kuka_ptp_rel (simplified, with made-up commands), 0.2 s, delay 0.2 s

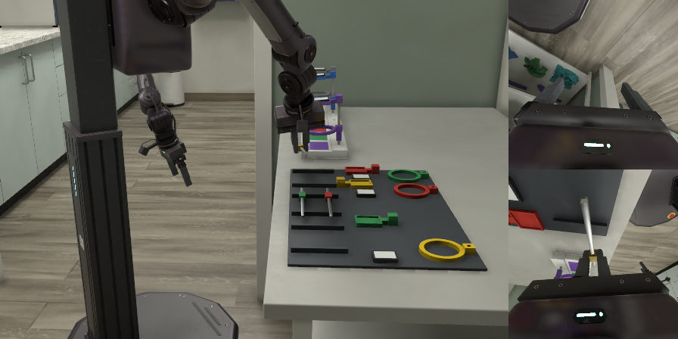R joints 29 112 -68 134 -26 4 44, 313 -317 884, 28 36 -89, -91 40 -13, 13. L joints 42 65 -126 111 11 -43 97, 220 269 638, 29 0 -96, 0 100 0, 110. Torso joints 735. Base. Camera -431 -1476 1305, 44 83 -33, 88 -47 -1

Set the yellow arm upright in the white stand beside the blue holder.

R: PTP_REL {A1 1.98, A2 -13.22, A3 7.77, A4 1.51, A5 -17.46, A6 -10.61, A7 4.86}
R: GRIP(0.3)
